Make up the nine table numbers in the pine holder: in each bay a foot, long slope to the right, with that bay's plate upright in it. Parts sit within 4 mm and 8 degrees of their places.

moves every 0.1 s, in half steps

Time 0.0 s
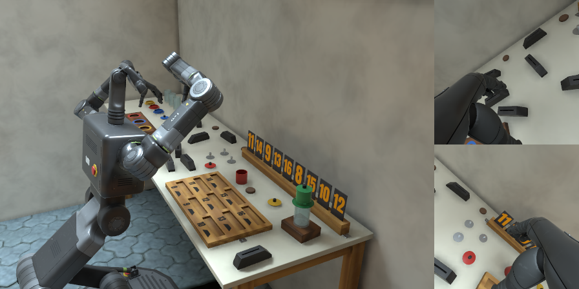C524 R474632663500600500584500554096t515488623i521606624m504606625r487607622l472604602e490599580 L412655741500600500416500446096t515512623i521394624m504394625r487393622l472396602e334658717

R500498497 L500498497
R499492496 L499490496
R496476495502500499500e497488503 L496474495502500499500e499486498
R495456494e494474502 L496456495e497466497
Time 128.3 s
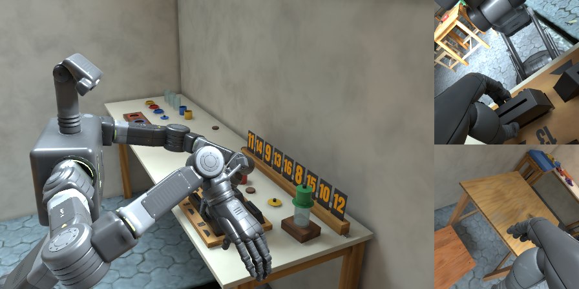C524 R515642417501600501572500430096t515488623i521606624m504606625r487607622l472604602e435620392 L495699541499600500591501542027t515475624i524433626m506433625r490458556l478458551e460645594

L498508501
L498508501
L497508503
L497510503
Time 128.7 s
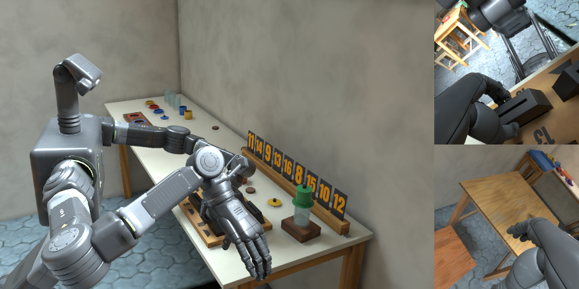C524 R515642417501600501572500430096t515488623i521606624m504606625r487607622l472604602e435620392 L495701541497600501591502542027t515475624i524433626m506433625r490458556l478458551e460646593

L498512501
L498512501
L498508501
hold
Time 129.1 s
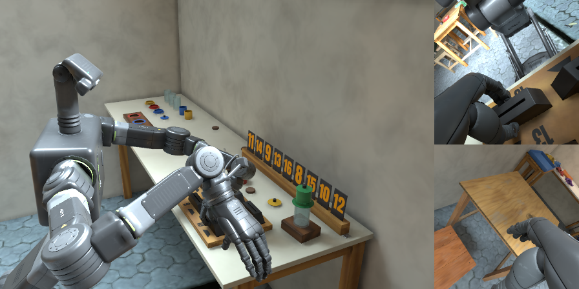C524 R515642417501600501572500430096t515488623i521606624m504606625r487607622l472604602e435620392 L495703541497600501591502542027t515475624i524433626m506433625r490458556l478458551e460647592

L497504503
Lt502484496i499510497r500499500
hold
hold
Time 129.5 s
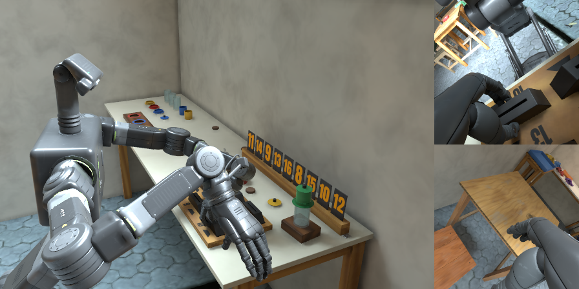C524 R515642417500600501572500430096t515488623i521606624m504606625r487607622l472604602e435620392 L495704541497600501591502542027t515475624i524433626m506433625r490457556l478458551e460647592

Ri501500500r500492501l500499501
Ri502500500m501500500r500462496l502480507
Rm502500500r502437471l505448498
Ri502500500r502446450l507437471
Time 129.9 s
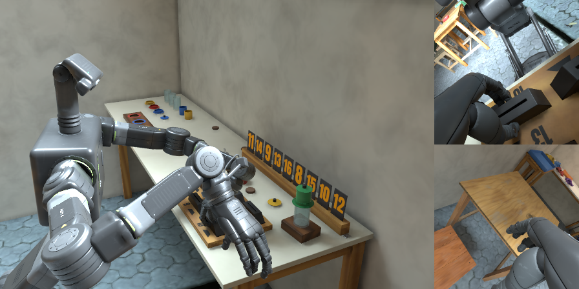C524 R515642417501600501572500430096t515488623i522605624m504606625r487582621l473593607e435620392 L495704541497600501591502542027t515475624i524433625m506433625r490457556l478458551e460647592

Rr502472451l505458452
Rr501495472
Rl501500484
Rr500501497l501500498
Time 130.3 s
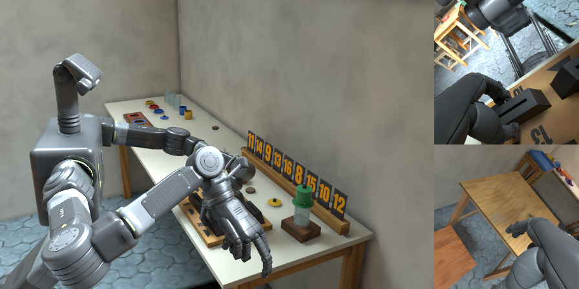C524 R515642417501600501572500430096t515488623i524605624m506606625r490540568l478539563e435620392 L495704541497600501591502542027t515475624i524433625m506433625r490457556l478458551e460647592

Rr500500498l500500498 Lt501492499i499505499m500504499
Rl500500498 Lt499500500i500501500m500501500
Lt500501500i500499500m500499500
Rl500500499 Lt500501500i500498500m500498500
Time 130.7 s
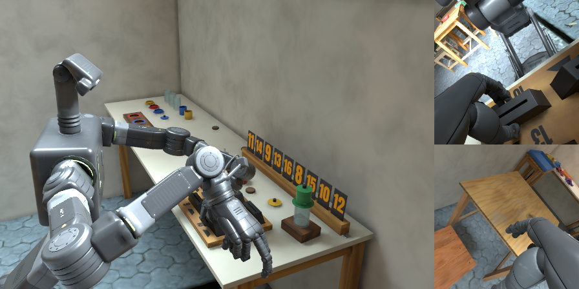C524 R515642417501600501572500430096t515488623i524605624m506606625r490540566l479539561e435620392 L495704541497600501591502542030t515477625i524433626m506433625r490457556l478458551e460647592

Lt500501500i500497500m500497500
Lt500502500i500497500m500497500
L498490501t500508500i500491500m500492500r500502503l500501503
L498478501t500507500i500491500m500492500r500501503
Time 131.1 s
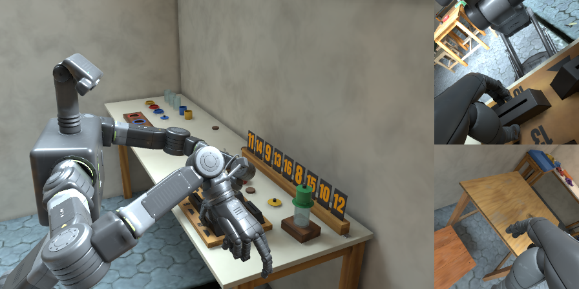C524 R515642417501600501572500430096t515488623i524605624m506606625r490540566l478539560e435620392 L495704541497600501591502542037t515480625i524428626m506428625r490457557l478459551e460647592

L498462501t500505500r500502506l501502506
L498446501r500500504
L496442501m500499500l500500503e505468506
L497452503r500500502l500500502
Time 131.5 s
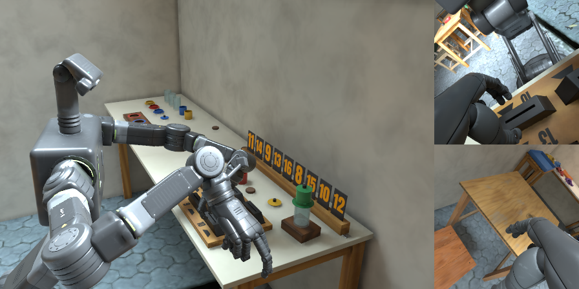C524 R515642417501600501572500430096t515488623i524605624m506606625r490540566l478539560e435620392 L495695541497600501591502542048t515485625i524421626m506422625r490459562l479461557e461643594

L497468503r500500502l500500502
Lr500500502
L498494501r500500502
Ll501500501
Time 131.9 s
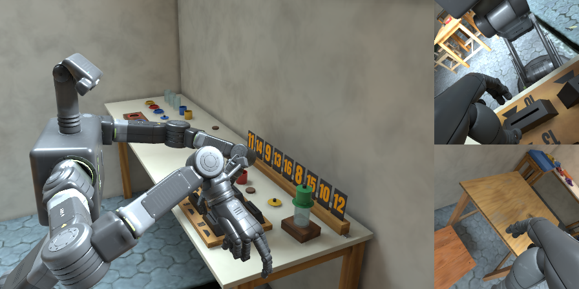C524 R515642417501600501572500430096t515488623i524605624m506606625r490540566l478539560e435620392 L495691541497600501591502542049t515485625i524421626m506422625r490459565l478461559e461641594

Lr500501501
hold
Lr500501501 B502500506
B507499516
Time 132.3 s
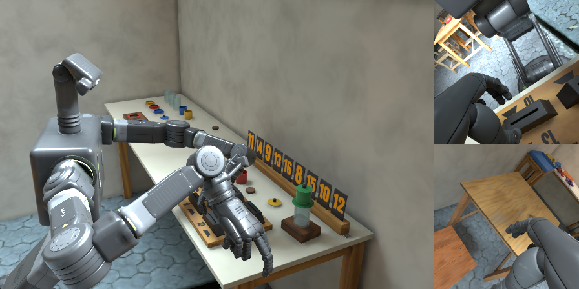C524 R516642419501600501573500431096t515488623i524605624m506606625r490540566l478539560e436620392 L495690542498600501590502543049t515485625i524421626m506422625r490460566l479461560e461640594

B512498528
B516498539
B520498549
B524497558
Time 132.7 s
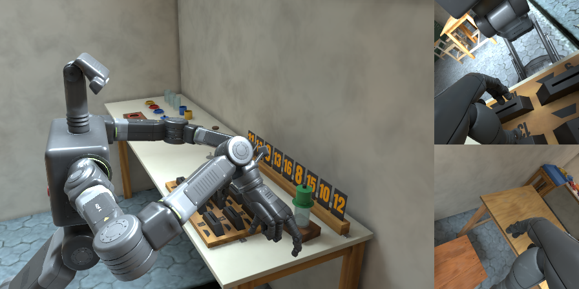C524 R532642433501600501579500439096t515488623i524605624m506606625r490540566l478539560e456620399 L499691554497600501586502552049t515485625i524421626m506422625r490460566l479461560e459640603

B527497566
B529497571
B531497575
B532497578
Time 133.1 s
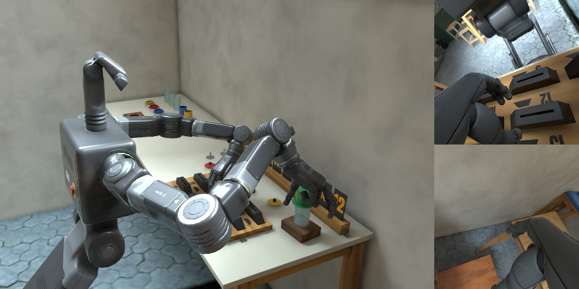C524 R563642473500600501592500460096t515488623i524605624m506606625r490540566l478539560e492620418 L502691582497600500571502571049t515485625i524421626m506422625r490460566l479461560e452640618

B532497579
B532497578
B531497575
B529498571
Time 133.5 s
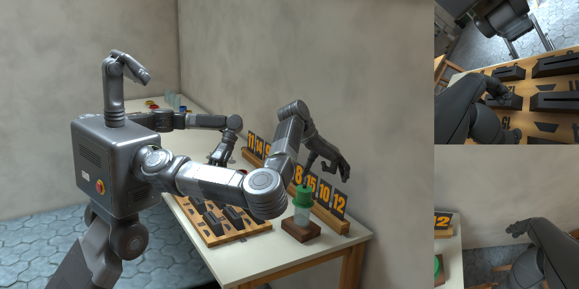C524 R583642517500600501598500482096t515488623i524605624m506606625r490540566l478539560e527620447 L498691609497600499553502585049t515485625i524421626m506422625r490460566l479461560e441641633

B526498564
B523497556
B519497548
B515498537
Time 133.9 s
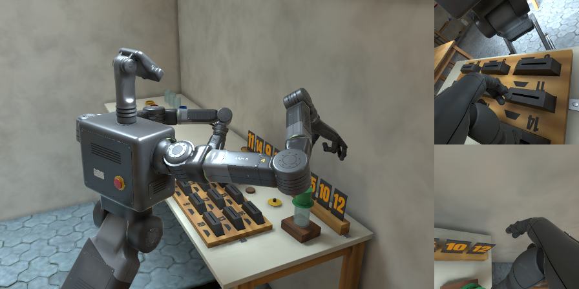C524 R589642547500600501600500497096t515488623i524605624m506606625r490540566l478539560e547620474 L492691626497600499539502592049t515485625i524421626m506422625r490460566l479461560e431640642

B511499525
B506499514
hold
hold
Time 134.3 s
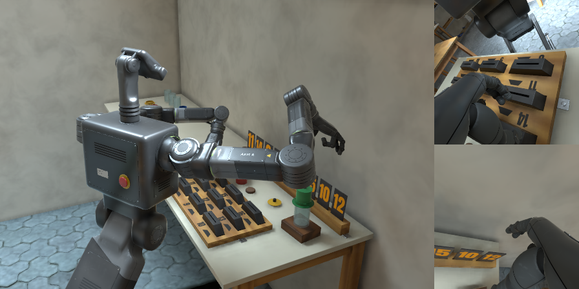C524 R591642557500600501600500502096t515488623i524605624m506606625r490540566l478539560e552620482 L490691631497600499535502594049t515485625i524421626m506422625r490460566l479461560e428640644

hold
hold
hold
hold
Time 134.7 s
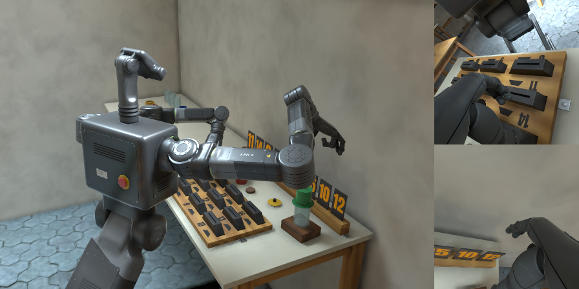C524 R591642557500600501600500501096t515488623i524605624m506606625r490540566l478539560e552620482 L490691631497600499535502594049t515485625i524421626m506422625r490460566l479461560e428640644

hold
hold
R493506514500498500500t500502501i500495501m500498500 L485490510500496500500
R490518535500494500500t500507501i500489501m500492500 L473484523500492500500
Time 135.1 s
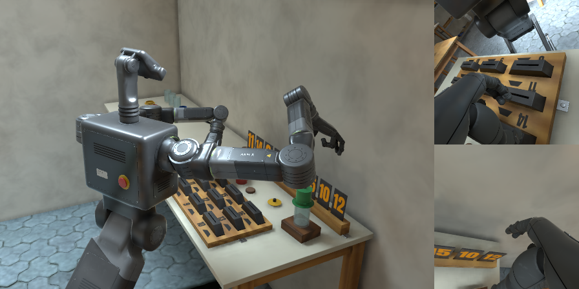C524 R591644559500600501600500502096t515489623i524602625m506605625r490540566l478539560e553620483 L488690632497600499533502594049t515485625i524421626m506422625r490460566l479461560e427640645

R484534561500486500500t500511501i500486501m500488500 L462480535500480500500
R481544579499478498500t500512501i500488500m500488500 L459480535500470500500
R479552592499474498500t500512500i500489500m500488500 L460480534499462498500
R478554595500472500500t500512500i500489500m500488500 L465480530499460498500
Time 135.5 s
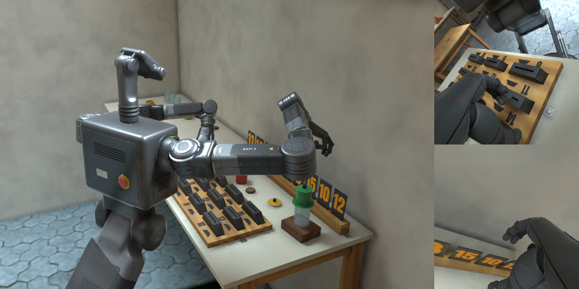C524 R588652573500600500599500515073t515502625i524588626m506592625r490540566l478539560e555618491 L482687638498600498516502599049t515485625i524421626m506422625r490460566l479461560e416640650

R478558598500472500500t500512500i500489500m500488500 L467480529500460500500e436492523
R478558598502472499500t500512500i500489500m500488500 L467482529500460500500e436490520
R479558592502472499500t500511500i500488500m500488500 L467482529502460499500
R481556585502474499500t500510500i500488500m500488500 L467482529500460500500
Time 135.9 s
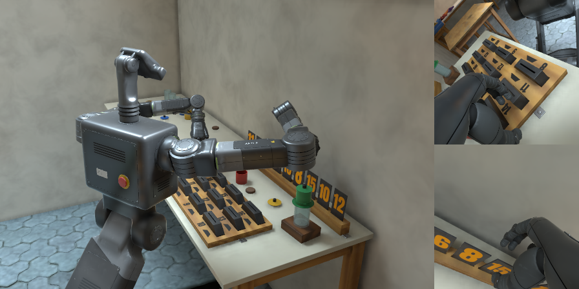C524 R583666594500600500593500536040t515518624i524572626m506575625r490540566l478539560e558618504 L475683645499600498485501599049t515485625i524421626m506422625r490460566l479461560e402639655

R485548560502482499500t500510500i500494500m500489500 L468482527500460500500
R489538536t500509500i500496500m500495500 L467482529500460500500
R495520512t500503500m500496500 L465482527502460499500
R497504503500498500500t500504500 L465482527502460499500
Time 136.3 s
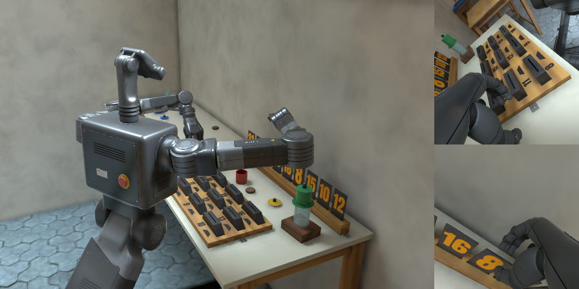C524 R582673601500600500591500542025t515526625i524566626m506567625r490540566l478539560e559620511 L468680651499600498458501591049t515485625i524421626m506422625r490460566l479461560e390638657

Rt500504499i500496499m500496499l501500499 L467482529500458500500e436490502
R497496500t500502500i500499500m501499500 L467482529499460498500e440488501
L467482529499460498500e441488498
Rm500501500 L465484527500460500500
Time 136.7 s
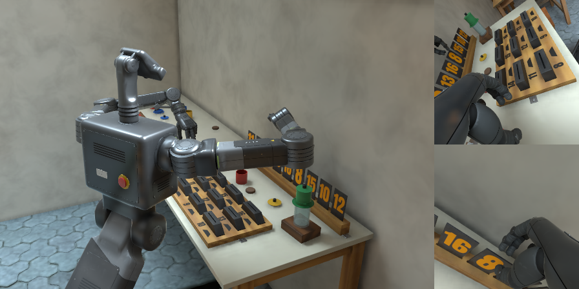C524 R582672601500600500591500542021t515528624i524565626m507565625r490540566l479539559e559620511 L462676657500600498434502575049t515485625i524421626m506422625r490460566l479461560e377636657

Ri500501500 L464482526500460500500
L465482524500460500500
L465480524500460500500
R499498498 L464482523502460499500
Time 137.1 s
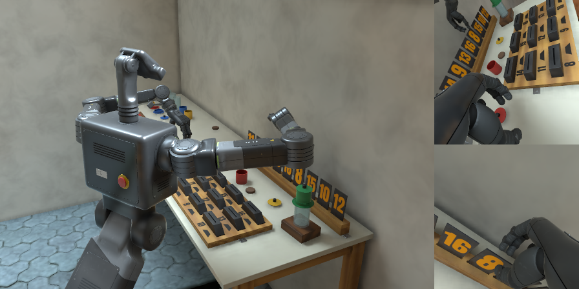C524 R582672601500600500591500542022t515528625i524565626m506565625r490540566l479539559e559620511 L455673662500600498415502553049t515485625i524421626m506422625r490460566l479461560e365634655

L463482524502460499500
L463482521500460500500
L463480521500460500500
L463482521500460500500
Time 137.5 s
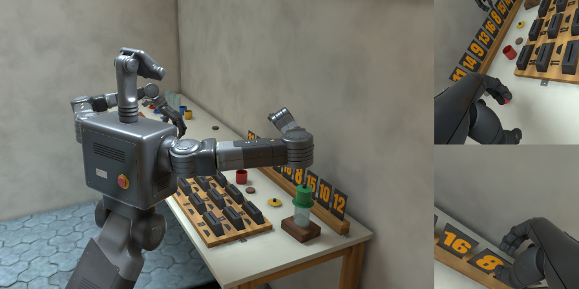C524 R582672601500600500591500542022t515528625i524565626m506565625r490540566l479539559e559620511 L449670666501600498405502531049t515485625i524421626m506422625r490460566l479461560e354633652

L463482521501460502500e455482481
L463482521501460502500
L462480520500460500500
L463482518500460500500
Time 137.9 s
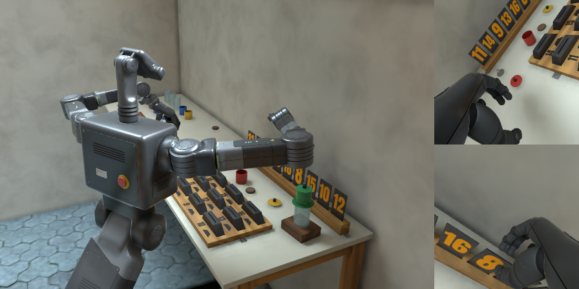C524 R582672601500600500591500542022t515528625i524565626m506565625r490540566l479539559e559620511 L440666671501600499400501500049t515485625i524421626m506422625r490460566l479461560e345630648

L463482518500460500500
L462482520500460500500
L460482518500460500500
L462482517501460502500
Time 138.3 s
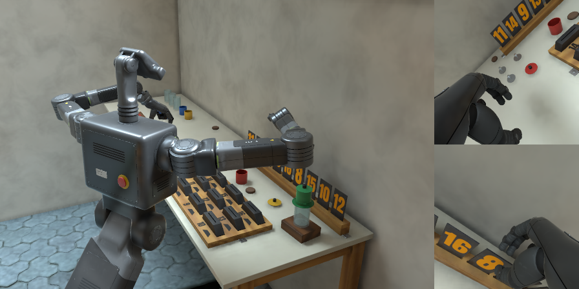C524 R582672601500600500591500542022t515528625i524565626m506565625r490540566l479539559e559620511 L433663675502600499404501471049t515485625i524421626m506422625r490460566l479461560e338628643

L462482517501460502500
L462482517500460500500
L462482517500460500500
L462482517500460500500
